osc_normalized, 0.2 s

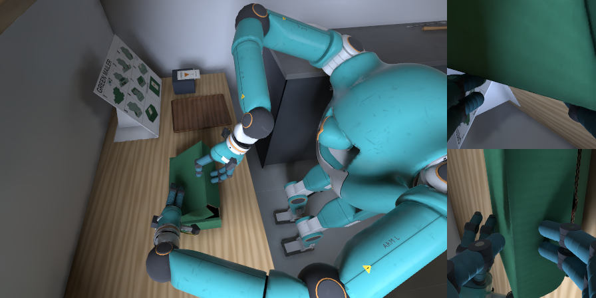R 539 35 970, 54 0 -84, -84 1 -54, 32, tips 0 -25 146, 12 25 146, -12 24 147. L 659 70 898, 7 -82 -57, 47 53 -70, 73, tips 0 46 145, 12 -43 147, -12 -45 147. Base. Camera 532 352 1508, -8 -60 -80, -99 14 0

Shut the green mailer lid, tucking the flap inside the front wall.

[0.017, -0.002, -0.052, 0.000, -0.276, 0.000, 0.50, 0.000, 0.000, 0.000, 0.000, 0.000, 0.000, 0.000, 0.000, 0.000, 0.000, 0.000, 0.000, 0.000, 0.000, 0.000, -0.16, 0.000, 0.000, 0.000, 0.000, -0.005, -0.007, 0.000, 0.000, 0.000, 0.000, 0.000, 0.000]
